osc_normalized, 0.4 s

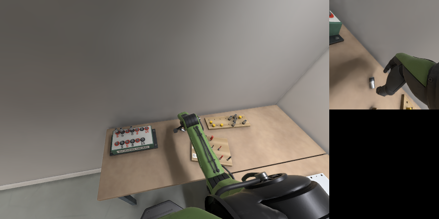R 541 -279 66, 2 -23 -97, 100 -2 3, 32, tips 15 14 125, 15 78 125, 6 43 74, -10 40 66. Base. Head -17 49. Camera 125 -23 755, 63 -20 -75, -30 -96 0

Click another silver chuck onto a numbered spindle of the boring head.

[0.001, -0.002, 0.017, 0.140, -0.013, -0.202, 0.33, 0.000, 0.000, 0.000, 0.000, 0.000, 0.000, 0.000, 0.000, 0.000, 0.000, 0.000, 0.000, 0.000, 0.000, 0.000, 0.000, 0.000]
